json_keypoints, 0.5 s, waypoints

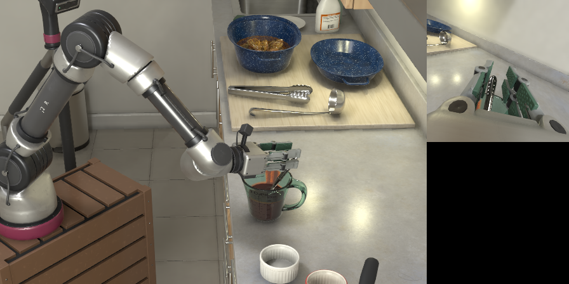R 768 372 1068, 35 92 -18, 94 -35 0, 30. Camera 1689 -877 1967, -60 64 -49, 73 68 0
{"arm": {"points": [726.1, 261.7, 1089.7, 744.1, 381.0, 1068.2, 791.1, 363.4, 1068.4]}}

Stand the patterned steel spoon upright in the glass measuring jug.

{"arm": {"points": [719.3, 244.6, 1098.3, 737.4, 363.9, 1076.8, 784.4, 346.3, 1077.1]}}
